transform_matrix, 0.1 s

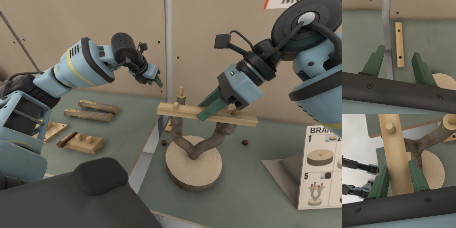R 452 158 343, -28 52 -81, 87 49 1, 35. L 552 455 313, 66 15 -73, 22 -98 -1, 50. Base. Head 41 36. Camera 208 57 514, 61 53 -59, 66 -75 0
right matrix: -0.395 0.874 -0.282 0.452 0.702 0.485 0.521 0.158 0.593 0.008 -0.805 0.343; gripper: 0.035
left matrix: 0.717 0.220 0.661 0.552 0.158 -0.976 0.153 0.455 0.679 -0.006 -0.734 0.313; gripper: 0.050
base: 0.000 0.000 0.000
head: 0.716 0.629

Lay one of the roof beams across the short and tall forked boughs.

right matrix: -0.401 0.870 -0.287 0.453 0.699 0.493 0.519 0.157 0.593 0.008 -0.805 0.345; gripper: 0.054
left matrix: 0.743 0.107 0.661 0.558 0.040 -0.992 0.116 0.454 0.669 -0.059 -0.741 0.303; gripper: 0.054
